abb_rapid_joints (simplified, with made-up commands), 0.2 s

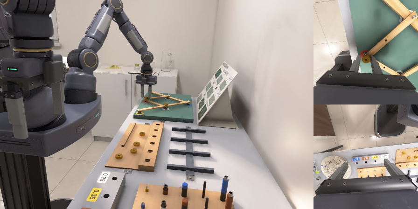R joints 16 -10 -15 113 -21 67 -25, 268 -420 255, 0 0 -100, 0 100 0, 110. L joints 58 24 17 112 -37 37 -114, 314 463 59, 0 0 -100, 99 -17 0, 31. Torso joints 531. Base. Camera 543 -799 430, -12 94 -31, 99 14 4
T_ROB_R: MoveAbsJ [16.4,-9.5,-14.9,112.9,-21.2,67.1,-24.6], v10, fine, tool0;
T_ROB_R: g_MoveTo 110.0;
T_ROB_L: MoveAbsJ [58.0,23.8,17.0,112.0,-37.1,36.8,-114.3], v10, fine, tool0;
T_ROB_L: g_MoveTo 31.4;
Set_torso [531.2];
Set_base [0.0,0.0,0.0];

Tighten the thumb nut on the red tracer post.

T_ROB_L: MoveAbsJ [56.6,23.8,15.4,111.9,-36.1,36.5,-108.0], v40, fine, tool0;
T_ROB_L: g_MoveTo 38.4;
Set_base [0.1,-0.2,0.0];
